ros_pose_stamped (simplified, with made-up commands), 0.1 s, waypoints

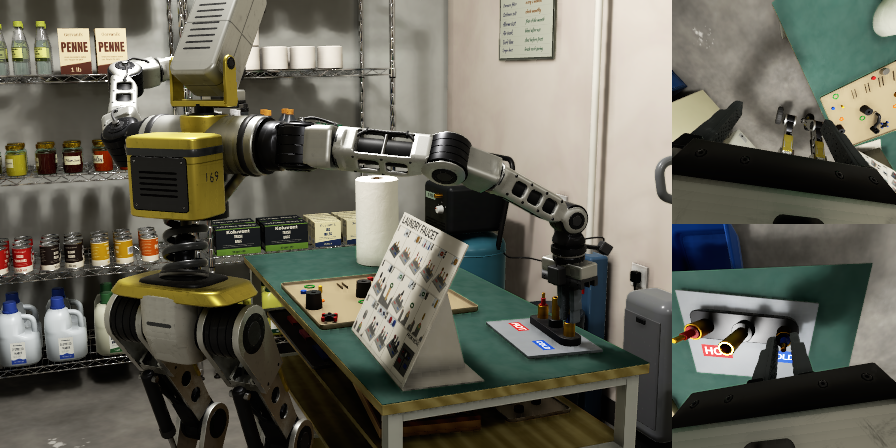R 274 -726 70, 6 -4 -100, -57 -82 0, 18. L 511 264 410, 0 0 -100, 2 -100 0, 110. Base. Camera -1357 -988 581, 88 43 -19, 44 -90 -2
right_pose: {position: {x: 0.2742, y: -0.7259, z: 0.0696}, orientation: {x: 0.953, y: -0.301, z: 0.034, w: 0.011}}
right_gripper: {position: 0.0183}
left_pose: {position: {x: 0.5112, y: 0.2638, z: 0.4098}, orientation: {x: 1.000, y: 0.012, z: 0.000, w: 0.000}}
left_gripper: {position: 0.1100}
base: {forward: 0.0000, left: 0.0000, turn_left: 0.000}

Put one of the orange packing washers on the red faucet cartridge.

right_pose: {position: {x: 0.2832, y: -0.7216, z: 0.1094}, orientation: {x: 0.956, y: -0.293, z: 0.034, w: 0.011}}
left_pose: {position: {x: 0.5107, y: 0.2632, z: 0.4101}, orientation: {x: 1.000, y: 0.011, z: 0.000, w: 0.000}}
